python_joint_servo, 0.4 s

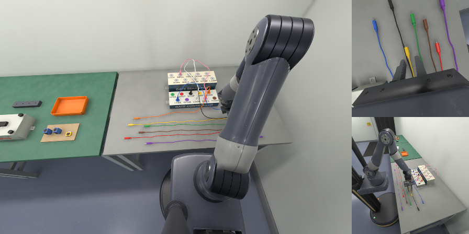R joints 12 44 109 -54 29 -60, 420 -164 52, 5 -41 -91, -99 -12 0, 26. Torso joints 531. Base. Camera 7 155 740, 50 1 -87, 3 -100 0
arm.servo_j([0.202, 0.768, 1.908, -0.940, 0.511, -1.050])
arm.gripper.move(0.026)
torso.move(0.531)
base.move(0.000, 0.000, 0.000)

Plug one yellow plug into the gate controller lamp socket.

arm.servo_j([0.313, 0.744, 1.859, -0.427, 0.485, -1.630])
